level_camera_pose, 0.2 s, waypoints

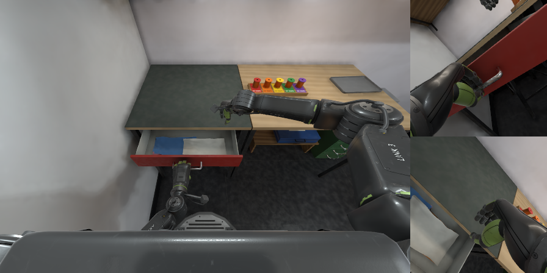R 96 522 476, 0 100 0, -24 0 97, 29, tips 15 25 124, 21 69 125, 4 69 125, -13 70 122, -28 72 109. L -87 684 287, 0 84 54, -1 54 -84, 0, tips 16 -41 122, 22 -53 124, 4 -54 123, -12 -57 121, -27 -58 109. Base. Head 0 54. Camera 1416, 0 81 58, 100 0 0
R524630369500600500476500597029t500500500i500500500m500500500r500500500l500500500 L478671322500584554499554416000t500500500i500500500m500500500r500500500l500500500 B500500500 E500500

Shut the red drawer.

R524630369500600500476500597030i500499500m500499500 L478670322501584554500554416000t503475487i499511495m500503498r500502499l500502500 B504500500
